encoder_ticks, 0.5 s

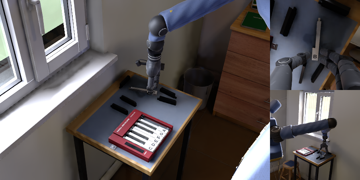R joints 112 34 -127 104 -62 12 -144, 769 -212 38, 0 1 -100, 52 -85 -1, 30, tips 0 -27 177, 15 26 178, -15 26 178. Torso joints 594. Base. Camera -25 773 1098, 52 -56 -65, -72 -69 2
3323,2433,609,3231,1339,2183,409,30,0,-27,177,15,26,178,-15,26,178,594,0,0,2048

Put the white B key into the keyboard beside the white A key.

3307,2432,606,3227,1348,2170,408,30,0,-27,177,15,25,178,-15,25,178,594,0,0,2048
